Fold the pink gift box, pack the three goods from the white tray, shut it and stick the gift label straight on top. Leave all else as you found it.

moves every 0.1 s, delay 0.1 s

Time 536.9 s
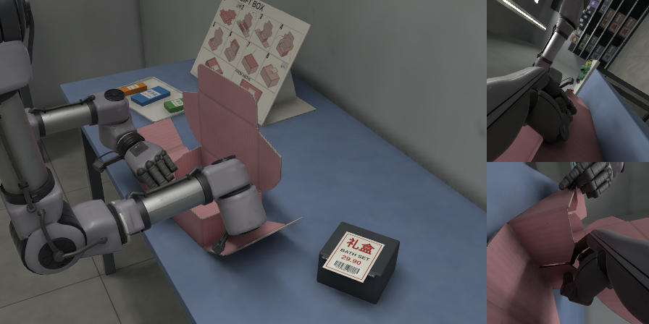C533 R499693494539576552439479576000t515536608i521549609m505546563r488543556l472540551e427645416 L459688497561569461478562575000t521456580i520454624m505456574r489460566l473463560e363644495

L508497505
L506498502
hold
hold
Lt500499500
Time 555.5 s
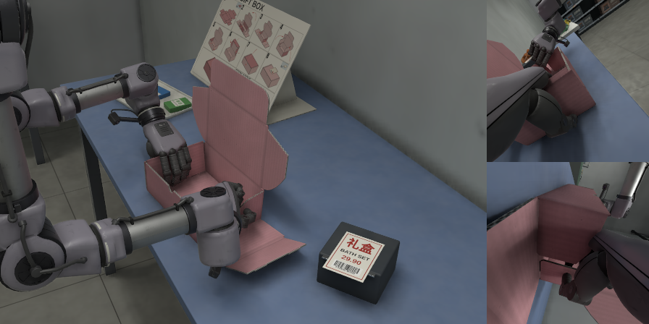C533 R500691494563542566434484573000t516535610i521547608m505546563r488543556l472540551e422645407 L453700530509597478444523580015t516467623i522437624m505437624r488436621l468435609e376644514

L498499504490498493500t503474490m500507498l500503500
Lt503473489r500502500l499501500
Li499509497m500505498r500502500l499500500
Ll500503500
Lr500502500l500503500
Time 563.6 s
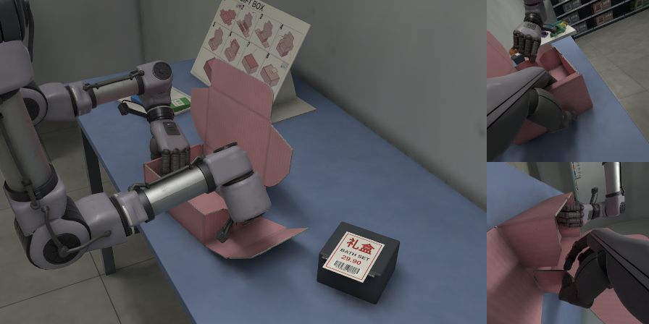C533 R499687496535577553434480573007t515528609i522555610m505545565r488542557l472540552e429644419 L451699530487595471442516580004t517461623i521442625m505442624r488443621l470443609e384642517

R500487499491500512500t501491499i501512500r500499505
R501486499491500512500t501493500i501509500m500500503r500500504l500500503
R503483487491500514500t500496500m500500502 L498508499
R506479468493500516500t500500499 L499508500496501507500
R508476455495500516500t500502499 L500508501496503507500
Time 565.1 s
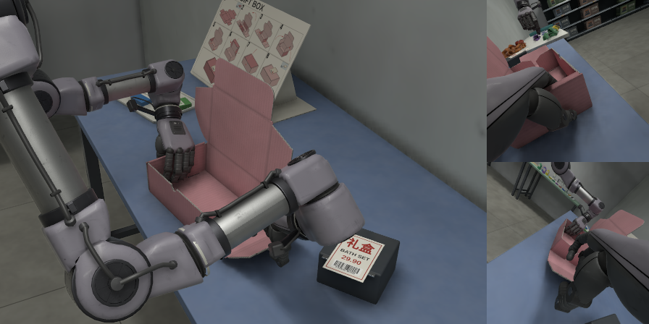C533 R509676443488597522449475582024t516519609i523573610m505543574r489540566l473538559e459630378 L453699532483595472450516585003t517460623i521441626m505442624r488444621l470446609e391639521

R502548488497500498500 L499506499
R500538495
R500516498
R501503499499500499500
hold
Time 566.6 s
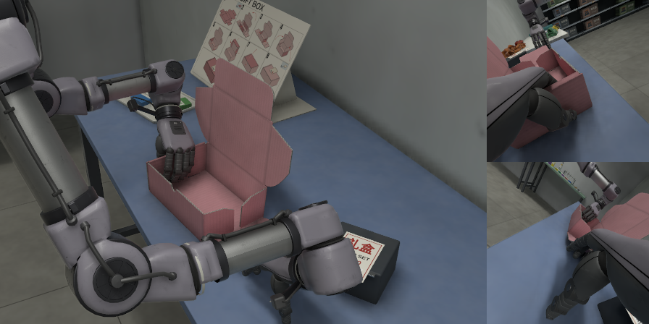C533 R510694436490598518448479583096t515489623i526606624m505602626r484601623l462594606e458633383 L453699533483595472450516585003t517460623i521441626m505442624r488444621l470445609e391639521

hold
hold
hold
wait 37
R505493521503496502500t500505501i500496501m500499500r500499500
R508485541507492505500t500508501i499493501m500495500r500496500l501497501
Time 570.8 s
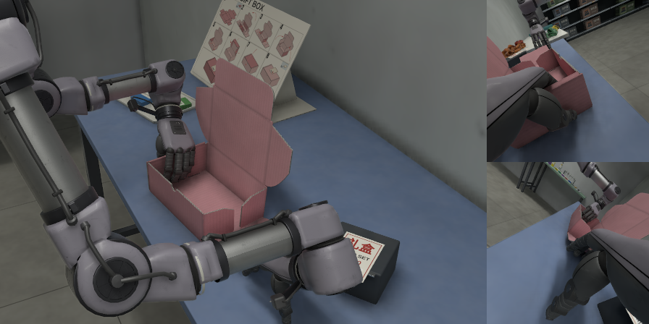C533 R511694436490598518448479583096t515488623i526606624m505606626r484606622l460602603e458633383 L453699533483595472450516585003t517460623i521441626m505442624r488444621l470445609e391639521

R498479546509494506500t500511501i499491501m500492500r501492500l501495503
R483478537508498506500t500511500i499490500m500490500r501490500l502493503
R474478533507500506500t500511500i499490500m500490500r501490500l501495503
R474478535507500505500t500511500i499490500m500490500r501490500l501495502 Lt502472486l499500500
R475483534506500504500t500511500i499490500m500490500r501490500l501494502
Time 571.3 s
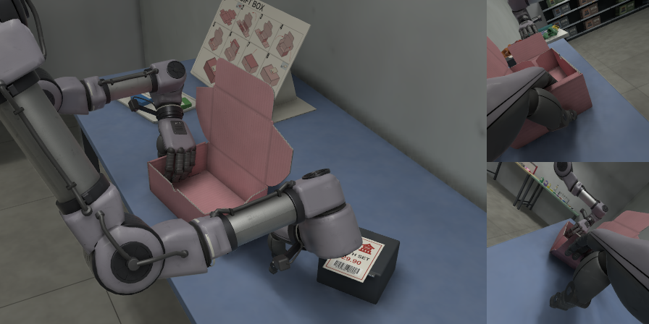C533 R506684457479593530445463575075t515504624i525592625m505595626r485595622l462595607e459635396 L453699533483594472450516585003t517460623i521441626m505443624r488444621l470446609e392639521

R476489532505500503500t500511500i499490500m500490500r501489500l502492502
R477493532504500503500t500511500i499489500m500490500r501489500l502491501
R476496533503500503500t500503500i499494500m500490500r501489500l502490501
R476502531502500502500t500502500i500495500m500495500r500495500l502490500
R478506529t500502500i500496500m500495500r500495500l501495500
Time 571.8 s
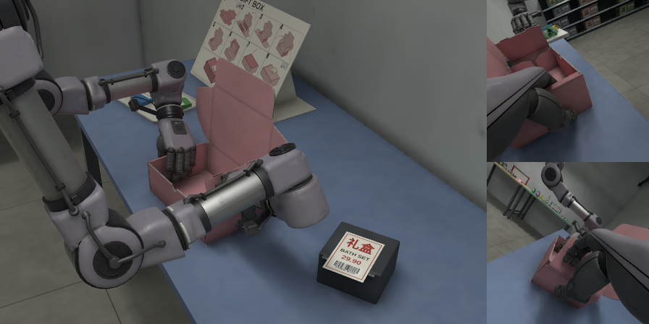C533 R492678476473589538448454571043t515519624i523576626m505577626r486578622l465582609e450640405 L453699533483594472450516585003t517460623i521441626m505443624r488444621l470445609e392639521

R483510523l501496500
R486512519498500498500m500499500l501497500
R489514514495500496500t500507499i500499500m500498500
R492515509492500495500t500501500i500502500m500501500
R494515506490500493500i500502500m500501500l500499500
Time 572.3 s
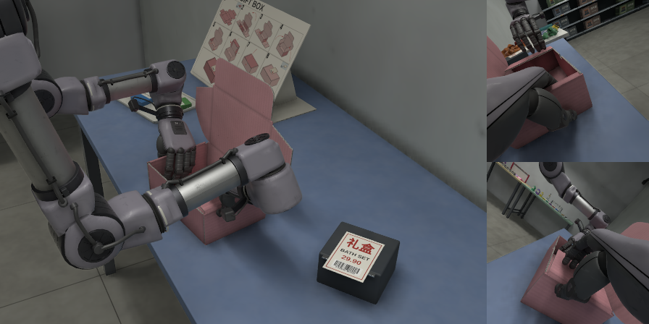C533 R484682487475590536447456572037t515519624i523571625m505572625r487573622l466574609e441643417 L453699533483595472450516585003t517460623i521441626m505443624r488444621l470445609e391639521

R494517505489500492500t500503500
R496516503488500492500i500498500r500497500l501497500
R497515501487500493500t501511498i500495499m500498500r501493500l501494500
R499514499491499496500
R500515498494499498500t501510499m500498500
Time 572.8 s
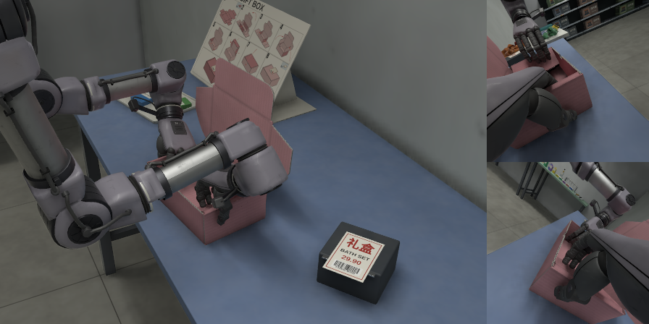C533 R483689489488598517442480579039t515517624i523570625m505573625r487570622l467571609e434642428 L453699533483595472450516585003t517460624i521442626m505443624r488444621l470445609e391639521

R501515499495500499500t501510499r500498499
R501514500496500499500t501509499i500498500m500498500r500498499l500499500
R502513500496499499500m500499500
R502513500496499499500t500504500i500500501r500500501
R502512500496500499500t500501500i500501501m500501500r500501500
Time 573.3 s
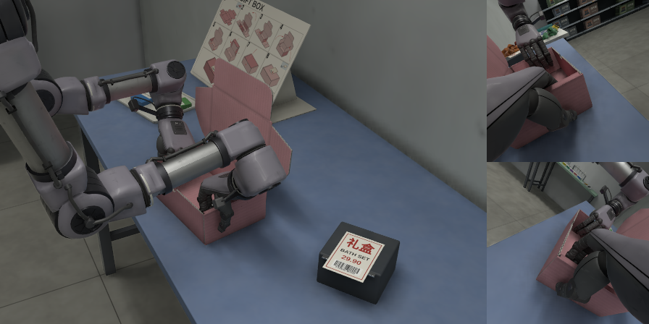C533 R485695488491599507441489580030t516523624i522567624m505570625r488566621l468567609e435641432 L453699533483595472450516585003t517460624i521442626m505443624r488444621l470445609e391639521

R501510500497500499500t499500500i500502500
Rt499499500i500501500r500499500
Ri500501500m500501500r500501500
Rt500499500
Rt500501500i500499500m500499500l500498500
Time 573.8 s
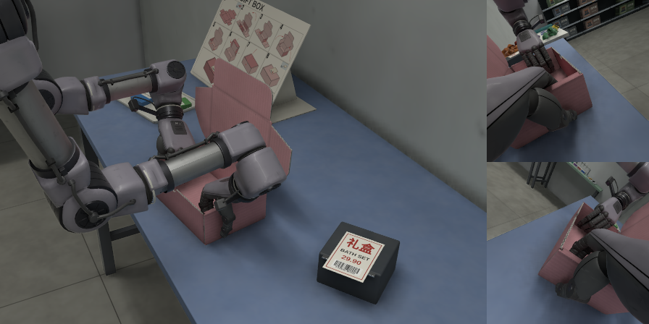C533 R485698488492600504441493580034t515522624i522569625m505571625r487567621l468567609e436641434 L453699533483595472450516585003t517460624i521442626m505443624r488444621l470445609e391639521

Rt500501500m500499500
R502502499501500501500t501508499i500496499m500498500
R506502500503500503500t501518496i499490498m500495499r500498500
R508501499505500504500t502523494i499488497m500494498r500497500
R506500499507501504500t501522494i499488497m500494498
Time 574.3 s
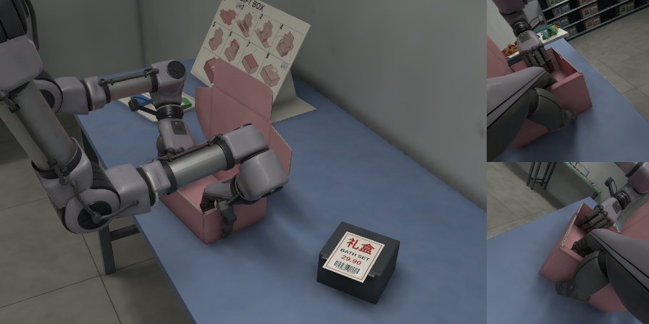C533 R486699488490599505441490580028t516525624i522567625m505569625r487568621l468565609e438640433 L453699533483595472450516585003t517460623i521441626m505443624r488444621l470445609e392639521

R502500499507501505500t501520494i499488497m500495499r500497499l500498500
R500501498507500505500t501520494i499487497m500494499r500497499l501497500
R501500498507500505500t501521493i499486496m500494499
R501501498507500505500t501521492i499486495m500493498
R502501499507500504500t501522492i499486495m500493498r500498500l500497499
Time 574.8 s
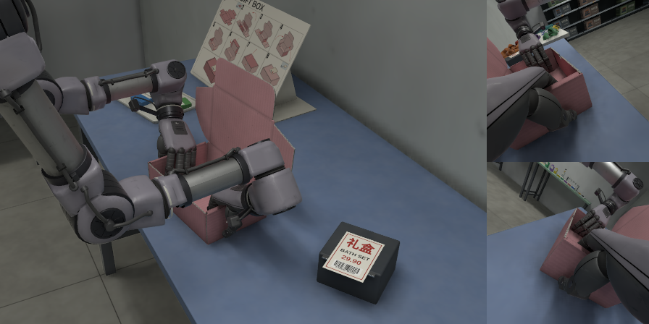C533 R488699487482597517443476578014t516534622i522561625m505563624r488564621l468564609e444641427 L454699533483594472450516585003t517460623i521441626m505443624r488444621l470445609e392639521

R503501498507500504500t502522491i499486495
R503501497507501505500t502524491i499486495l500497500
R503501497508502506500r500498500l500498500
R503501497507502506500l500498500
Rt501525490i499488495r500498500l500498500
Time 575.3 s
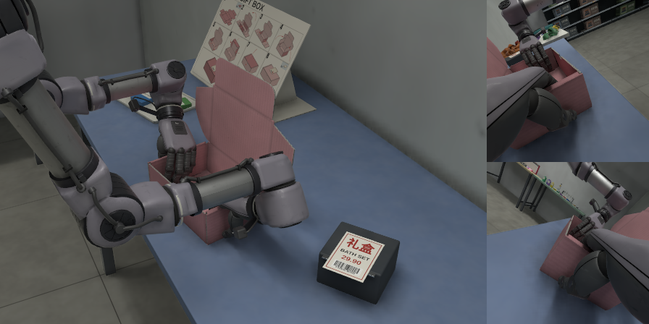C533 R488699487476594526442465574011t516533623i522559624m505560624r488562621l468567609e448640425 L454699533483594472450516585003t517460623i521441626m505442624r488444621l470445609e392639521

Rm500497499r500498500l500496500
Rl500496500
Rr500498500
R502501498500503505500t500519494i499491497m500498499l500499500
R502501498493501506500t499514495i500493497m500499499
R502501499488500507500t499511497i500495498m500500499
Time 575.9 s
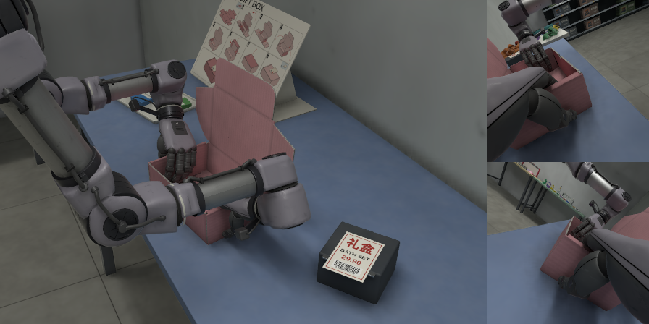C533 R488699487474594524442465574011t515534623i522559625m505560624r488560621l467569609e449639425 L454699533483594472450516585003t517460623i521441626m505442624r488444621l470445609e392639521

R501502499485499508500t499507498i500495498l501499500
R500502499484498507500t499505499m500499500
R500503498485498506500t500506499i500493498m500498500r500499500
R499505498489499505500t500505499i500494498l501497500
R499508497492499503500t500504499
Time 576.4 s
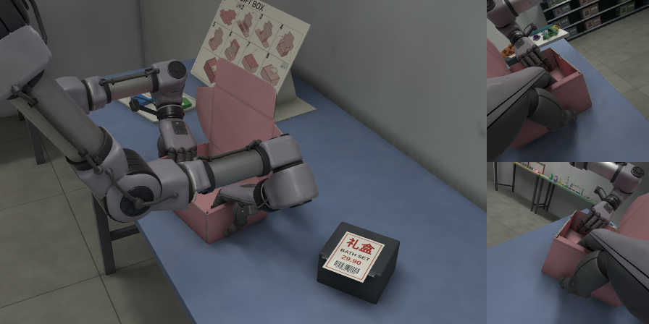C533 R489699486467594499441480578012t514534623i522561625m505561624r488561621l468568609e454635436 L454699533483594472450516585003t517460623i521441626m505442624r488444621l470445609e392639521

R498512497t502506499l500499500
R498516497i499494499
R497517496t501505499
hold
hold
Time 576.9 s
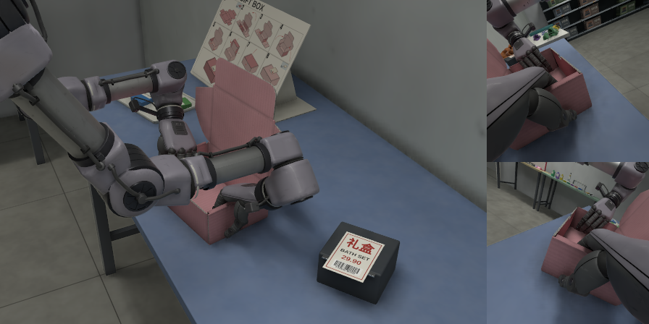C533 R490700487470595498439482578011t516536623i522562626m505562625r488562622l468566609e454635437 L454699533483594472450516585003t517460623i521441626m505442624r488444621l470445609e392639521

hold
hold
R493517494
R493518494 Lt503473486
R492518494
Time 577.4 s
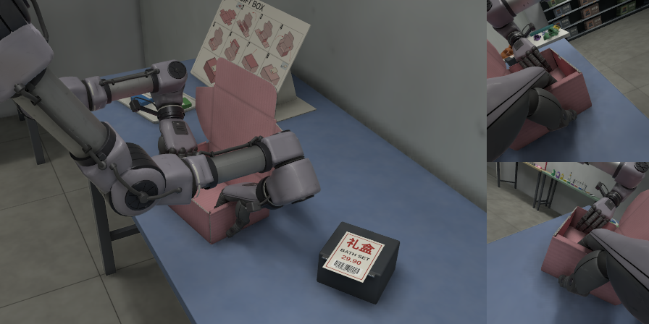C533 R491700487470596498439483577011t516536623i522562626m505562625r488562622l468567609e454634437 L454699533483594472450516585003t517460623i522441626m505442624r488444621l470445609e392639521

hold
R491518493
hold
Rt500506498i499493498
Rt501513495i499489496m500495499r500497499
R490519493t501516493i499488495m500494498r500496499l500499500
Rt501517493i499487495m500493498
R490519492492501508500t501517494i499487496
hold
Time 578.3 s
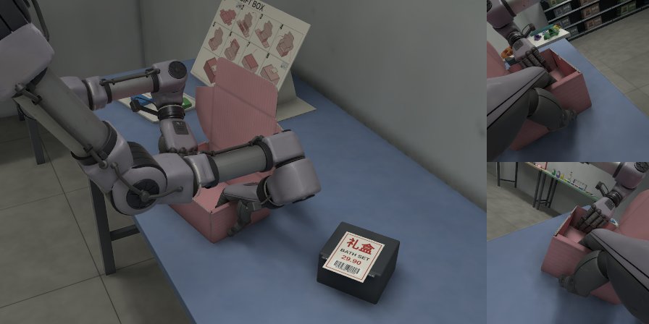C533 R491700488471596498439483577010t516536623i522561625m505561625r488562622l468566609e455634437 L454699533483594471449517585003t517459623i522440626m505442624r488444621l470445609e392639521

Rl500499500
R490518492t502520492i499485495m500493498
R494511495491500507500t503525489i499483493m500491497r500495498l500499500
R499504498491499507500l500499500
R499504499t503526488i498482493m500490496l500499500 Li498520491m500507497
R499504498494500505500l500499500
R497505497499502503500
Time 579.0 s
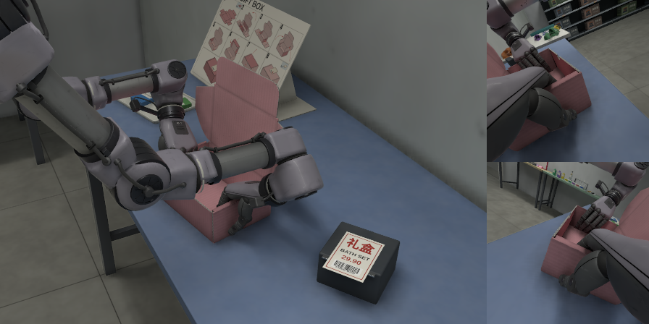C533 R492699488470595495438484577009t515536623i522560625m505561625r488561622l468564609e456633439 L454699533483594471449517584003t517459623i522440626m505442624r488444621l470445609e392639521

R497505496505503501500
R497503495509503499500t503527488m500493498r500498500l500498500
R497501495513504498500
R499500495515505497500
R500500495515505497500i499488495m500495497r500498499
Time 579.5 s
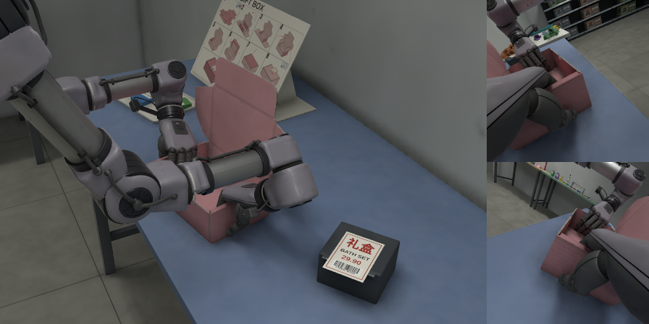C533 R491700487474596507439478576004t516537623i521556624m505556624r488557621l468565609e452637433 L454699533483594472449516585003t517459623i522440626m505442625r488444621l470445609e392639521

R501500497511504498500
hold
R502501499505504501500
hold
R502500498504503501500t500524489i499490496m500496498r500499500l500499500 Lt503477489i498518493m500506497r500501500
R502500499499502504500t499519492i499492497m500497498 Lt502481492i499516494m500505498
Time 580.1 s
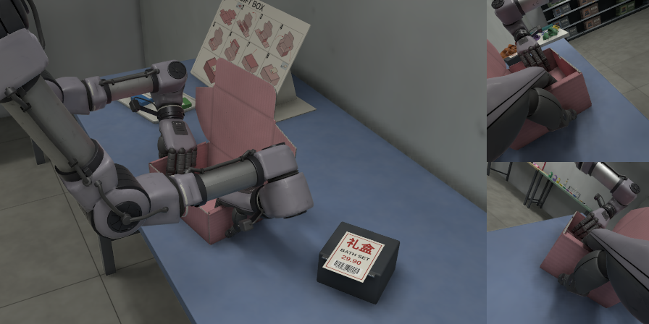C533 R490700487478596517439473574004t517537623i521556624m505556624r488557620l468566609e450639429 L454699533483594472450516585003t517459623i522440626m505442625r488444621l470445609e392639521

R502500499493501507500t498516494i500494498m500498499r500500501 Lt501485494i499514495m500504498l500499500
R501501499489500508500t498513495i500495498m500498499l501499500 Lt501487494i499513495r500501500
R500502499487500508500t499511496i500495498m500498499r500499500l501499500 Lt501489496i499512496m500503499
R499504499489500508500t499510497r500498499l501499500 Lt500490496i499511496l500499500
R499505498491500507500t500508498i500495499l501499500 L494507499t500491497
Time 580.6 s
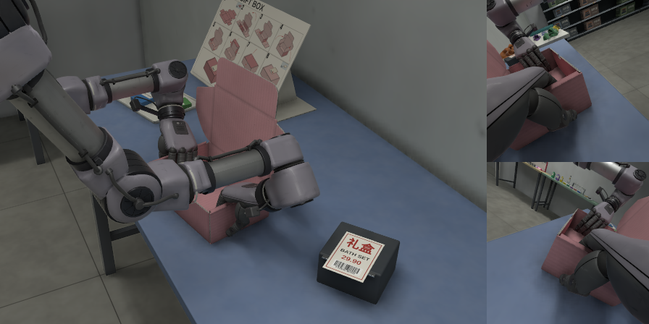C533 R491699487471596501439480577005t515537623i521558625m505557625r488558622l468566609e454635435 L454699533482594471450516585004t518460623i522440626m505442624r488444621l470444609e392639521

R499507498493500505500i500496499m500498499l501499500 L495509499t500491497m500503499
R498511498i500494499m500497499r500499500l501498500 L496512499t500492497i499510497l500499500
R498514498495501505500t502508497i499492497l500499500 L498513500t499491497i499509497m500501499
R497516497 L499514500
Lt498492497l500499500
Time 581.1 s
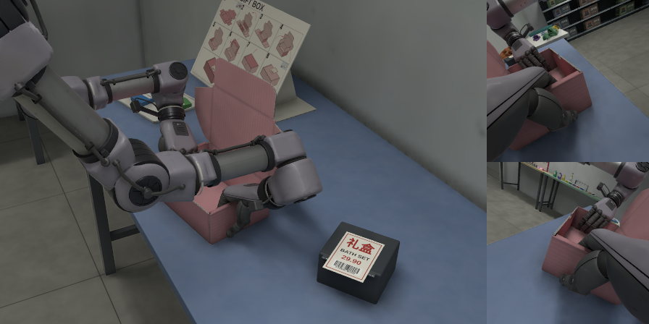C533 R491700487469595496438483577005t515538623i521558626m505558625r488557622l468564609e456633438 L454700532483594472450517585004t518460623i522440626m505442624r488444621l470443609e393638521

Rt500508498 L498514500
hold
Lr500499501l500499500
Rt500506499i500495499m500498500 Lt498494498i499506498m500501500
Rt500502500i500498500m500499500 Lt499498499i500502499r500500501
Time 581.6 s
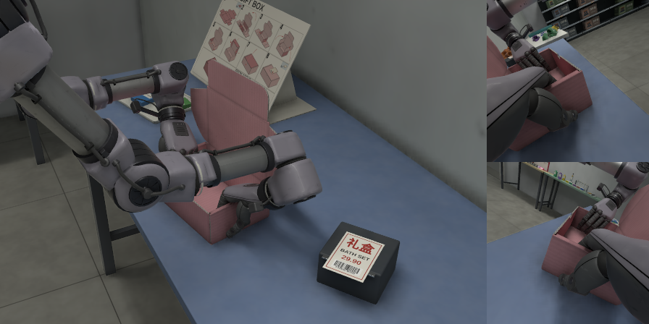C533 R491700487470595497438483576005t516537623i521557625m505557625r488557621l468564609e456633438 L455700533484595472451517586004t519460623i522440626m505442624r488445620l470442609e393638521

Rt500499500i500500499m500500499r500501500 Lt500501500i500499500m500499500r500499500
Ri500500499m500501500l500501500
Rt500499500i500501500r500502500l500502500 Lt499501500i500499500m500498500l500499500
R497514496i500501500m500502500 Li500499500r500497501
R498501499500500500500t500500499m500501500r500502501 L498501499500500500500t499502500i500497500m500496500r500495502l499497500
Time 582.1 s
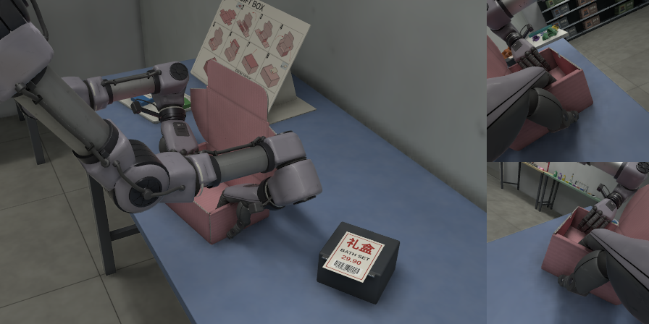C533 R491700487470595497438482576008t516535624i521559625m505558624r488557620l468565609e456633438 L455700533484595473451517586008t519463624i522439626m505441624r488445619l469441609e393638521

R497501499t500502499i500499500r500501501l500499500 Lt498508500i501494500m500491501r499492502l498493500
R498501501497500504500m500499500 Lt497513501i501491500m500488501r499488501l498491501
Rr500499500l500498500 L502500501t497513501i501491500m500489501r499488502l498490501
Rl500498500 Li501495499m500495500r499489501l498493500
Rt500503499 Lm500499500
